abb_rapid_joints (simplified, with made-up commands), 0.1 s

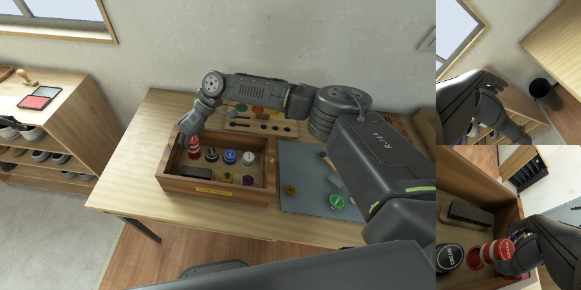R joints 75 19 -90 71 115 -65 -90, 517 17 985, 14 11 -98, -60 80 1, 33, tips 13 17 104, 20 63 105, 6 62 105, -8 35 47, -19 35 43. L joints 122 86 -129 93 99 -47 -13, 500 481 1090, 0 0 -100, -97 26 0, 81, tips 13 10 103, 18 -89 104, 3 -90 105, -11 -90 102, -24 -88 86. Torso joints 834. Base. Head -9 54. Camera 127 -7 1494, 57 -9 -81, -15 -99 0
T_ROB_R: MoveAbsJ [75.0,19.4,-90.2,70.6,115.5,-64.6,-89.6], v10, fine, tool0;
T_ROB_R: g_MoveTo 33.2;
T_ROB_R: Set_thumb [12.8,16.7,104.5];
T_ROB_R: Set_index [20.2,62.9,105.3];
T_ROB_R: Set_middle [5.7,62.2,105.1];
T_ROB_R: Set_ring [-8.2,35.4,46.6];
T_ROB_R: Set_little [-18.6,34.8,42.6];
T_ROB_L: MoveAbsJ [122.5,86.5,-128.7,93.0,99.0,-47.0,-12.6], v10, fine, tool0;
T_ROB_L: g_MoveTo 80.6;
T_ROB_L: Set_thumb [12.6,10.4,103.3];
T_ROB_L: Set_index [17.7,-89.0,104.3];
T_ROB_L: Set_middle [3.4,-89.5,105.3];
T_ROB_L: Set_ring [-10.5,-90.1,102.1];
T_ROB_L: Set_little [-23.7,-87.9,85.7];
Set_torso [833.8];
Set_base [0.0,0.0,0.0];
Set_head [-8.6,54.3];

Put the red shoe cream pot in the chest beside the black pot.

T_ROB_R: MoveAbsJ [71.4,17.1,-90.4,65.8,114.1,-63.3,-93.8], v200, fine, tool0;
T_ROB_R: g_MoveTo 18.3;
T_ROB_R: Set_thumb [13.6,34.8,100.3];
T_ROB_R: Set_index [19.0,52.6,103.3];
T_ROB_R: Set_middle [5.5,54.0,103.0];
T_ROB_R: Set_ring [-8.3,35.5,46.5];
T_ROB_R: Set_little [-18.2,34.8,43.0];
Set_base [-0.2,-0.1,0.0];
Set_head [-8.5,54.3];
